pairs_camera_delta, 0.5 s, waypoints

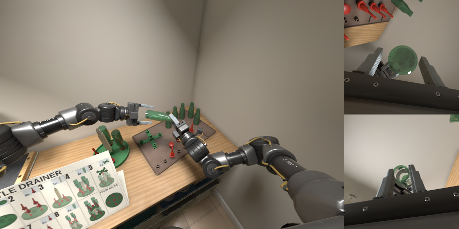R -3 20 614, -54 -65 54, 6 61 79, 30. L -116 2 641, 87 5 49, 14 -98 -16, 76. Base. Head -9 40. Camera 712, 0 -76 -65

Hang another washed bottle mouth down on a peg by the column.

R: position x=+0 y=+0 z=+0 rotation rx=+0.1 ry=-0.1 rz=+0.2 grip=-30 | L: position x=+0 y=+1 z=+0 rotation rx=-0.1 ry=+0.0 rz=+0.0 grip=-39 | base forward=+0 left=+0 turn_left=+0.0
